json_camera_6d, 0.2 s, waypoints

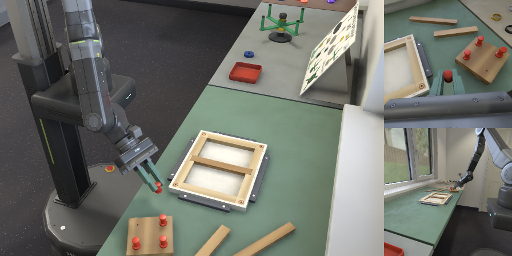R -96 153 1082, 58 81 -1, -65 46 -60, 16. Base. Camera 856, -1 -79 -61
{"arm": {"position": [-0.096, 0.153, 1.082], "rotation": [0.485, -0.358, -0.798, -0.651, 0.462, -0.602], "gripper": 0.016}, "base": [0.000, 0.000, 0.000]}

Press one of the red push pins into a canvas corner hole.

{"arm": {"position": [-0.092, 0.153, 1.092], "rotation": [0.506, -0.373, -0.778, -0.610, 0.482, -0.628], "gripper": 0.000}, "base": [0.000, 0.000, 0.000]}
